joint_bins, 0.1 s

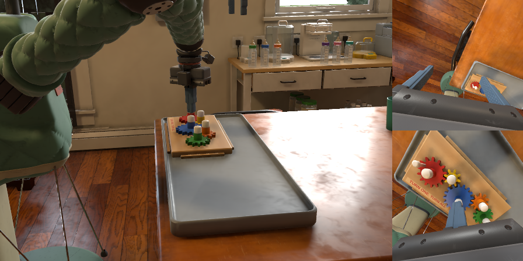R joints -47 128 54 136 107 -73 27, 531 -205 111, 1 0 -100, 71 -70 0, 0. L joints 118 31 -92 88 -67 103 -121, 784 87 369, 0 0 -100, 0 -100 0, 110. Torso joints 444. Camera 253 -1308 420, 24 92 -32, 96 -26 -3

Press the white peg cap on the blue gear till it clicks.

127 128 127 128 126 129 128 1 128 128 128 128 128 128 128 255 128
